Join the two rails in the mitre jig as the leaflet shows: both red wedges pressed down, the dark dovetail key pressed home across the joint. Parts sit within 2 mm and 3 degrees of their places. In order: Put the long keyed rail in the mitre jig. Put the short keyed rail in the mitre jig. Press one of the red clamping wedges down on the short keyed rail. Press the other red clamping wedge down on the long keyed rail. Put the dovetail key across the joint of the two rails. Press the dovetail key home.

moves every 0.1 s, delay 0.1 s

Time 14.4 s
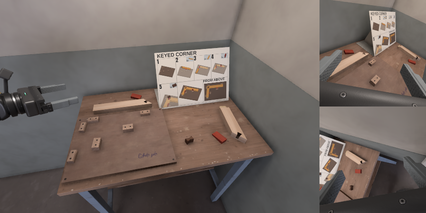C545 R624544279520577561566535434110e558466259 L425580349571525566570491429110e360602259 E509544

hold
E489504
E464513
E432525
E408533
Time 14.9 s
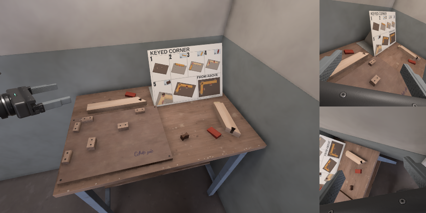C548 R613543299510577563576535446110e552464269 L406579336559525577581491441110e357600236 E500547

E402535
E419529
hold
hold
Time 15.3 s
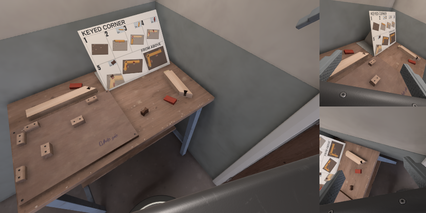C554 R586540331490577563589535471110e536462284 L377576303533525591594491468110e360598193 E482553

hold
hold
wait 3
R500499500 L500499500
R500495500e500495500 L500495500e500495500
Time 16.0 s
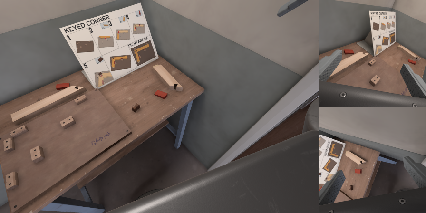C555 R583540334488577563590535474110e535462285 L375576300530525592595491471110e361597189 E480554

R500488500e500488500 L500488500e500488500
R501482500e500481500 L500481500e500481500
R501477500e499479499 L501477500e499478500
R500473500e498478497 L501473500e498475501
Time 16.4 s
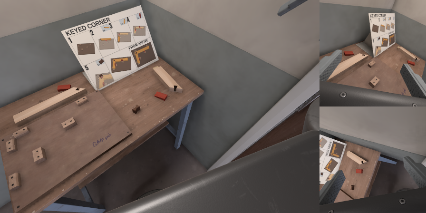C555 R583539334488577563590535474110e534462284 L375575300530525592595491471110e361597189 E480554

R500475500e499478498 L500475500e499476501
R500476500e500478499 L500476500e499477500
R500479500e501479501 L500479500e500479499
R500479500e500479500 L500479500e500479500
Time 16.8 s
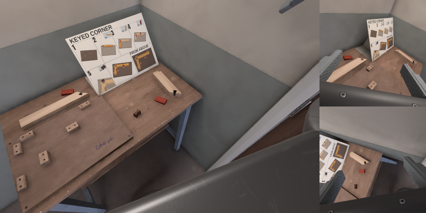C555 R583538334488577562590535474110e534460284 L375574300530525592595491471110e361595189 E480554

R500479500e500479500 L500479500e501479500
R500479500e500478500 L500479500e500479500
R500478500e500478500 L500478500e500478500
R500478500e500478500 L500478500e500478500
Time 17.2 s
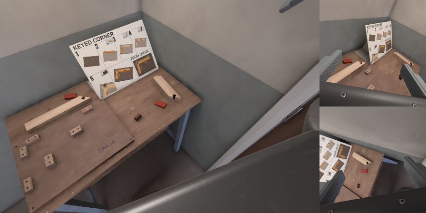C555 R583538334488577562590535474110e534461284 L375574300530525592595491471110e361596189 E480554

R501479500e501478501 L501478500e501479500
R501479500e501478501 L501479500e501479500
R500480500e501478501 L500480500e501480499
R500484500e502479503 L500484500e503482499
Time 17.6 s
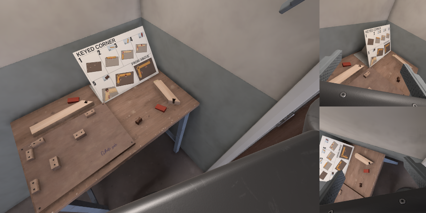C555 R583538334488577563590535474110e534460284 L375574300530525592595491471110e361595189 E480554

R500490500e502485503 L500490499e503489499
hold
R500500500
hold
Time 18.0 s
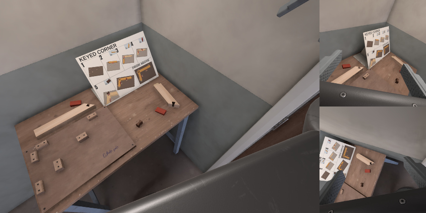C555 R583540334488577563590535474110e535462285 L375576300530525592595491471110e362598189 E480554

hold
hold
hold
B499500505
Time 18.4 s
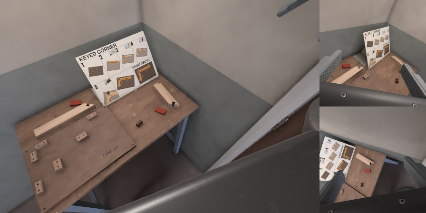C555 R583540334488577563590535474110e535462285 L375576300530525592595491471110e362597189 E480554

B498500514
L500500500 B497500525
R499499499 L499500498 B497500536
B495500547
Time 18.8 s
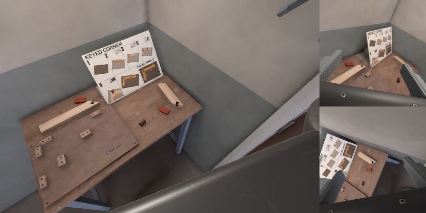C555 R583540334488577563590535474110e536462284 L375576299530525592595491471110e361597192 E480554

B494500555
R499499500 B493500563
L500499499 B492499571
B492499576
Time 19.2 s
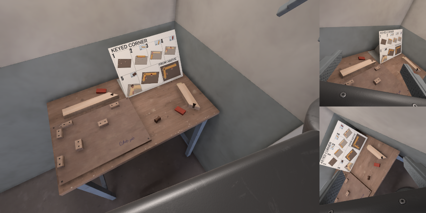C555 R582540334488577562590535474110e536462284 L375576299530525592595491471110e361597193 E480554

R500500499 B491499580
L500500499 B491499581
R500500500 L500500499 B491499582
B491499581
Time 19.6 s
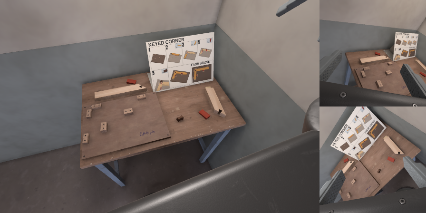C555 R582540334488577562590535474110e534462285 L375576299530525592595491471110e362597189 E480554

B491499580
B491499577
B492499571
B493499565
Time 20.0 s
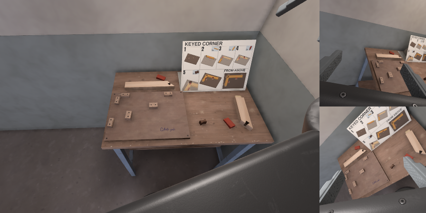C555 R582540334488577562590535474110e536462285 L375576299530525592595491471110e361597193 E480554

B494499555
B495500547
R502500500 L502499502 B496500538
B497500527
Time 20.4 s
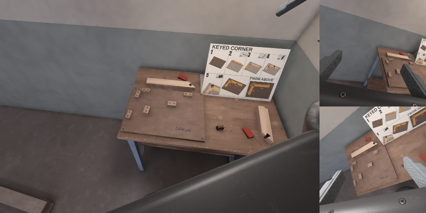C555 R582540334488577563590535474110e534462285 L375576299530525592595491471110e362597189 E480554

B498500517
R502501500 L501500502 B501500507
B510500501
B524500499
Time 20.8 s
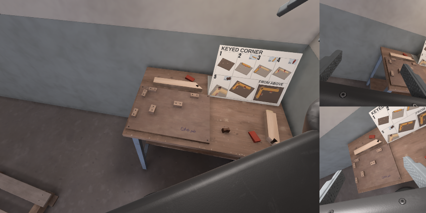C555 R583540334488577563590535474110e534462286 L375576300530525592595491471110e361597191 E480554

B539500500
B550500501
R496502508 L497504507 B557500501
B562500501
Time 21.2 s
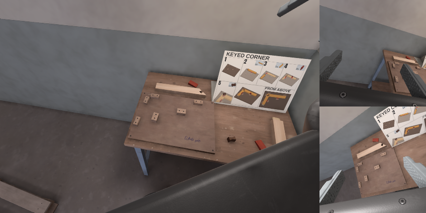C555 R583540334488577563590535474110e535462285 L375576300530525592595491471110e362597189 E480554

B561500501
B556500501
B548500500
B537500500
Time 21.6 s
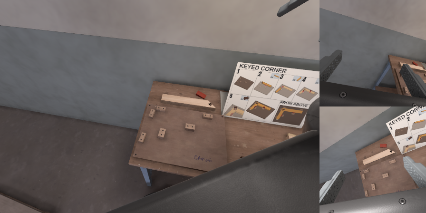C555 R583540334488577562590535473110e535462282 L375576300530525592595491471110e362597186 E480554

B522500500
hold
hold
hold
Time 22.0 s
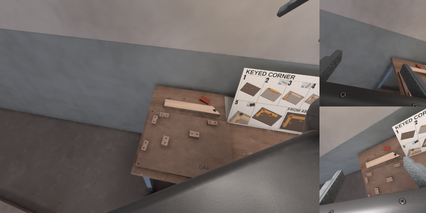C555 R583540334488577563590535474110e535462285 L375576300530525592595491471110e362597190 E480554

hold
hold
hold
hold
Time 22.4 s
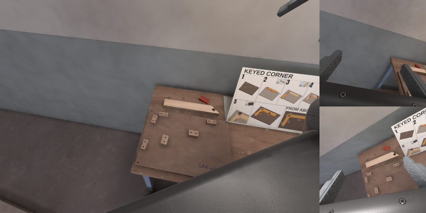C555 R583540334488577562590535474110e535462284 L375576300530525592595491471110e362597189 E480554

hold
hold
hold
R514502512502503493460
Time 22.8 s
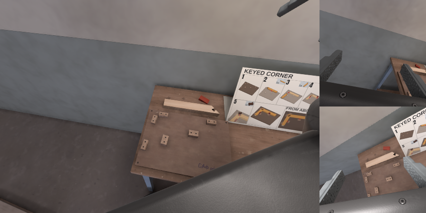C555 R583540334488577563590535474110e534462285 L375576300530525592595491471110e361597190 E480554

R529504525504506486500
R543504535506507478500
R551502538507507472500e487526542
R554499538506507467500e483534545
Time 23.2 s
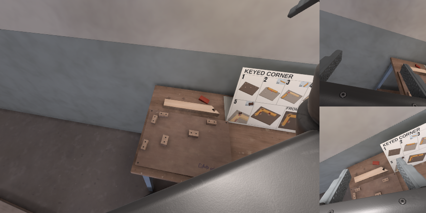C555 R601541347520570568594506466070e531469298 L375576300530525592595491471110e362597189 E480554

R552497535506506464500e480541546
R548495532505504462500e479548547
R542494529503503462500e480554545
R536494526501502462500
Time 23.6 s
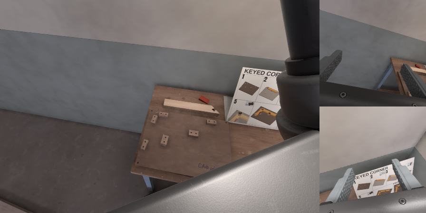C555 R620539360555547569583461461070e524487317 L375576300530525592595491471110e362597189 E480554

R530494522500500463500
R525495518499499462500
R520495514498498462500
R513496511497497462500
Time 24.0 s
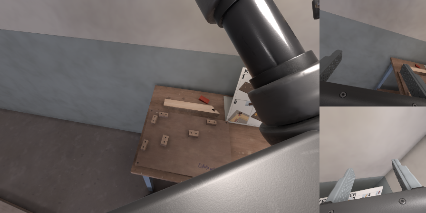C555 R630537367570516570553424464070e518516332 L375576300530525592595491471110e362597189 E480554

R507496507496496463500
R499494504494494464500
R491491502493493465500e515622499
R480488503492492465500e528629486
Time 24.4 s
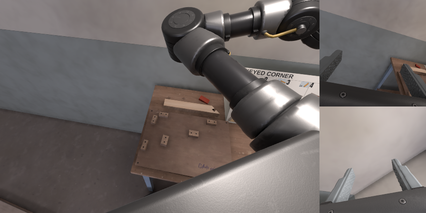C555 R630535369567491574517405473070e519560337 L375576300530525592595491471110e362597189 E480554

R469486505491491465500e548633473
R458484510491490465500e562618464
R448484513491489464500e570598460
R440484516492489464500e567572463
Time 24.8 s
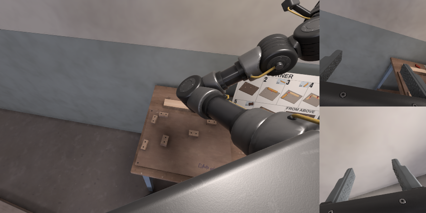C555 R614530372548474584473405486070e538603326 L375576300530525592595491471110e362597189 E480554

R433486517494489464500e563552467
R428488518496489464500e555536473
R427491517497489465500e547523481
R426493515499489465500e542515486
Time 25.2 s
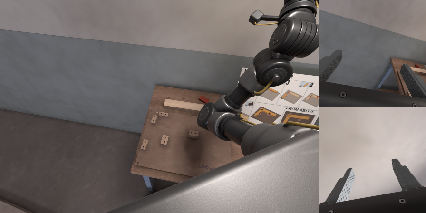C555 R587525379520464591432428486070e556618317 L375576300530525592595491471110e362597189 E480554

R427496513501489466500e539508491
R427499510503489466500
R427502508504488466500
R427504505505488466500
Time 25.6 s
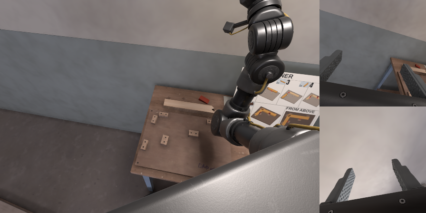C555 R554524384484459590408472471070e568620315 L375576300530525592595491471110e362597189 E480554

R427508502506487465500
R429512499508487465500
R433516497509487466500e523485511
R436520495509486466500e520483513
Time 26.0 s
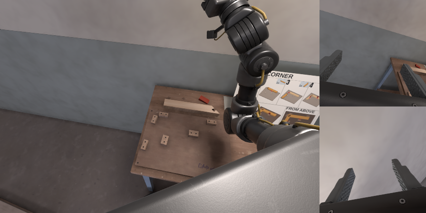C555 R526529384451466580413521455070e577616318 L375576300530525592595491471110e361597189 E480554

R439524493510485466500
R446529491510485467500
R451533489511485467500
R458537488511484467500
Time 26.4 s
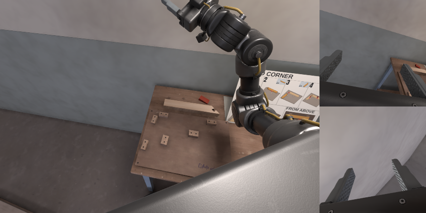C555 R506539381427482566438558447070e584608323 L375576300530525592595491471110e362597189 E480554

R463540488511483467500
R470543488511483468500
R476545488512482468500
R484548488511481469500
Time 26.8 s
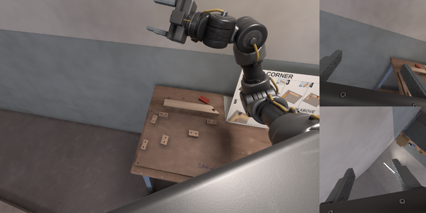C555 R493557376412510546483585450070e589599329 L375576300530525592595491471110e362598189 E480554

R492548488510480470500
R500549488509479470500e513467514
R507550489509478470500e520458514
R515549489508477472500e523454512
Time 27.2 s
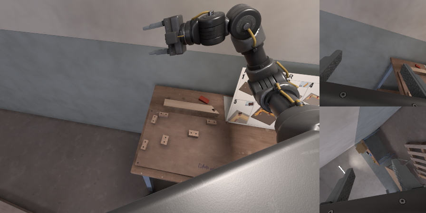C555 R492577371413543524533587465070e595585334 L375576300530525592595491471110e362597189 E480554

R523548490506476473500e518453511
R530548490505474474500e513454510
R535548490504473475500e507456509
R539549490503472476500e501459509
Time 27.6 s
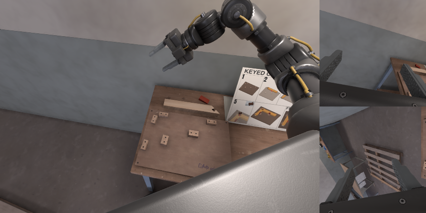C555 R505600366433574496574567495070e601567338 L375576300530525592595491471110e361598189 E480554

R541549491502471478500e493462511
R540553493501469480500e484468512
R537557495502468482500e477472512
R532561497503469483500e468477514
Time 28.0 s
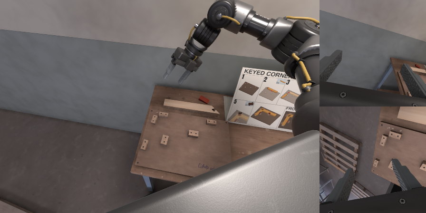C555 R519619364458588477584547527070e596554342 L375576300530525592595491471110e361597189 E480554

R531563500505469484500e463485514
R529562503506469485500e459500512
R529561505507468485500e458512509
R528555508508469485500e460514506
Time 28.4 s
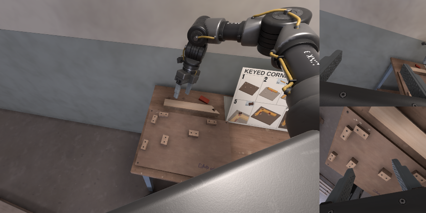C555 R531644365489595472571527566070e580552347 L375576300530525592595491471110e362597189 E480554

R526548510508471486500
R523539512507473488500
R520532512506475489500
R517524512505479490500
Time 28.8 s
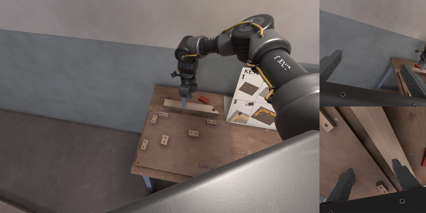C555 R541661370516597482543510590070e566558348 L375576300530525592595491471110e362597189 E480554

R514519512504482491500
R512515511504484492500
R510512510503486494500
R506506506502492496500
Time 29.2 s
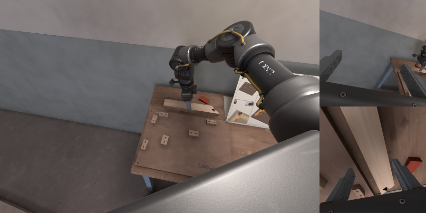C555 R547667375529595492521501598070e559562348 L375576300530525592595491471110e362597189 E480554

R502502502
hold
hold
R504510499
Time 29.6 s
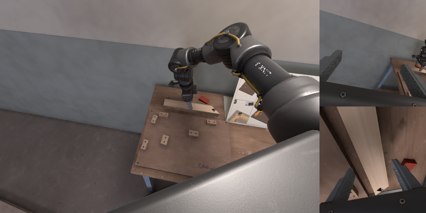C555 R547668376531595494519500598070e558562348 L375576300530525592595491471110e362597189 E480554

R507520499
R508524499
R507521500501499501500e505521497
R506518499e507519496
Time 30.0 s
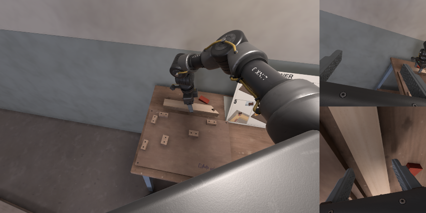C555 R550676375531595494519500598070e558569346 L375576300530525592595491471110e362597189 E480554

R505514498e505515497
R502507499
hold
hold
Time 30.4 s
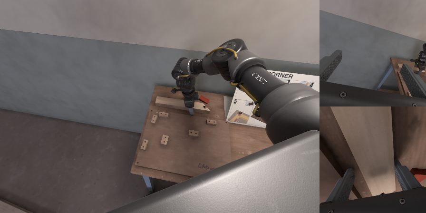C555 R551680375530595495518500598070e560573345 L375576300530525592595491471110e361597189 E480554

hold
hold
R495484501
R490469502
R488463503
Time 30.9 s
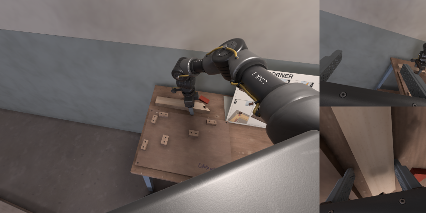C555 R550676375530595495518499598070e560568346 L375576300530525592595491471110e361597189 E480554

R490470501
R495482500
hold
hold
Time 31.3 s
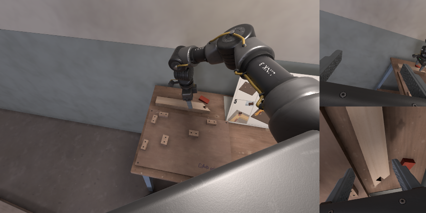C555 R546665376530595495518499598070e561562348 L375576300530525592595491471110e362597189 E480554

hold
hold
R495494502
R489489505500500501500
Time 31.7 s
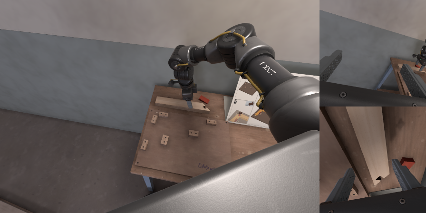C555 R546665376531595495518500598070e560562348 L375576300530525592595491471110e361597189 E480554

R484495508501501505500
R482507508501501510500
R484512507502500511500
R487511506502500509500
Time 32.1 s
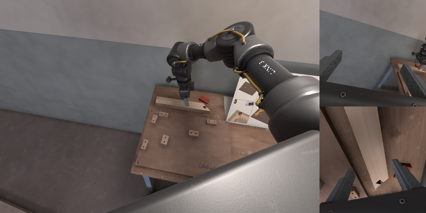C555 R539666379520598496519500598070e561563347 L375576300530525592595491471110e362597189 E480554

R493507503501500505500
hold
R499500500
hold
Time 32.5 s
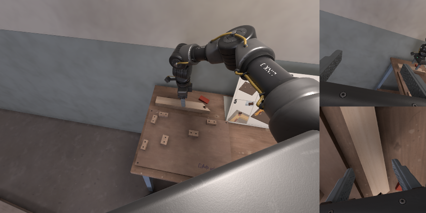C555 R537668380516599497519500598070e561564347 L375576300530525592595491471110e361597189 E480554

hold
R503515500
R505529499
R506533498
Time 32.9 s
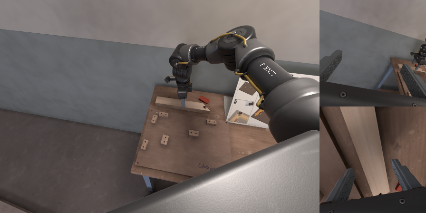C555 R538673380516599497519500598070e560568347 L375576300530525592595491471110e361597189 E480554

R504524500
R502513500
hold
hold
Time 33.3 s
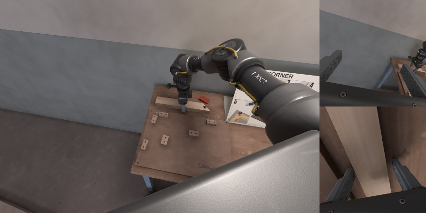C555 R539680380516599497519500598070e558573345 L375576300530525592595491471110e362597189 E480554

hold
hold
R500500500500500500460
R500500500500500500460
R500500500500500500460
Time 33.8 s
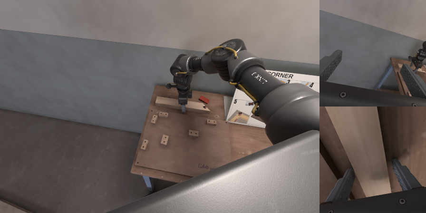C555 R539680380516599497519500598058e559573345 L375576300530525592595491471110e362597189 E480554

R500500500500500500460
R500500500500500500490
R500500500500500500490
R500492500500500500490
R500479500
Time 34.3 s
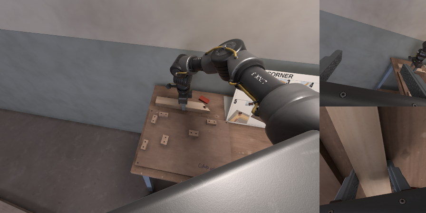C555 R539680380516599497519500598050e559572345 L375576300530525592595491471110e362597189 E480554

R500468499500506500500
R500464496500516500500
R499467494500526500500
R498474492500531501500
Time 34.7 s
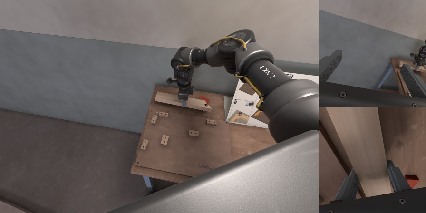C555 R539668379516599495533500594050e564564347 L375576300530525592595491471110e361597189 E480554

R499481490500534500500
R499484489500535500500e514491500
R499486487500535500500e513487501
R498488486500535500500e516488499
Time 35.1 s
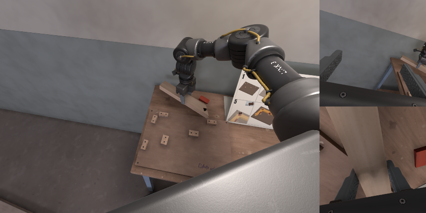C555 R538659374510599488578500562050e570560347 L375576300530525592595491471110e361597189 E480554

R498490485500534500500e517494499
R498492486500535500500e518494498
R498493486500535501500e520495498
R499495485500535501500
